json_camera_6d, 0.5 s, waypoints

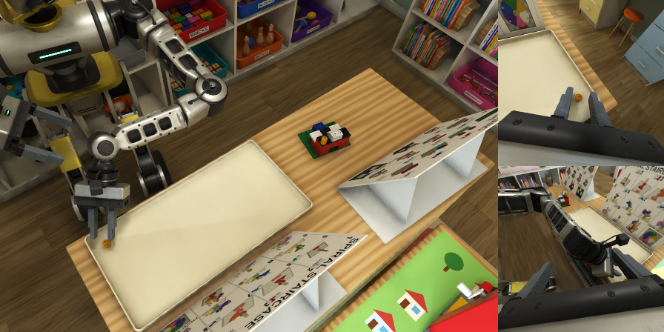R -401 -57 815, 79 29 53, 20 71 -68, 110. L -343 159 893, -7 98 18, -100 -8 1, 30. Camera 902, 4 -55 -83
{"right": {"position": [-0.401, -0.057, 0.815], "rotation": [0.574, -0.647, -0.502, 0.199, 0.705, -0.681], "gripper": 0.110}, "left": {"position": [-0.343, 0.159, 0.893], "rotation": [-0.026, 0.177, -0.984, -0.997, -0.078, 0.012], "gripper": 0.030}}

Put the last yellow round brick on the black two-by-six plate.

{"right": {"position": [-0.401, -0.057, 0.815], "rotation": [0.574, -0.647, -0.502, 0.199, 0.705, -0.680], "gripper": 0.110}, "left": {"position": [-0.343, 0.179, 0.913], "rotation": [-0.026, 0.177, -0.984, -0.997, -0.078, 0.012], "gripper": 0.030}}
